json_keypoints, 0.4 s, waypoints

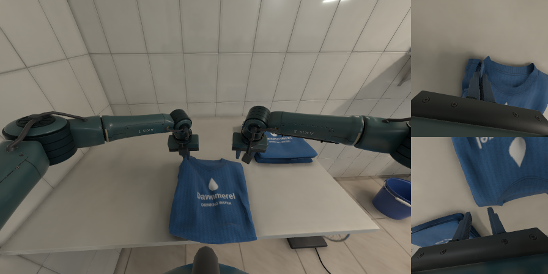R 538 -149 922, 31 -3 -95, 11 99 1, 36. L 575 82 883, 24 0 -97, 4 -100 1, 5. Base. Head 0 36. Camera 117 0 1320, 81 0 -59, 0 -100 0
{"right": {"points": [500.6, -145.6, 1035.6, 535.2, -176.5, 921.5, 541.2, -121.1, 921.9]}, "left": {"points": [546.1, 82.0, 999.1, 575.2, 70.0, 882.6, 574.2, 94.8, 882.4]}, "base": [0.0, 0.0, 0.000], "head": [0.001, 0.629]}

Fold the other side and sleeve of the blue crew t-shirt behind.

{"right": {"points": [500.4, -145.5, 1035.7, 535.1, -176.4, 921.6, 541.1, -121.0, 922.0]}, "left": {"points": [521.3, 82.7, 1038.3, 550.1, 73.4, 921.6, 547.9, 96.1, 921.5]}, "head": [0.003, 0.629]}
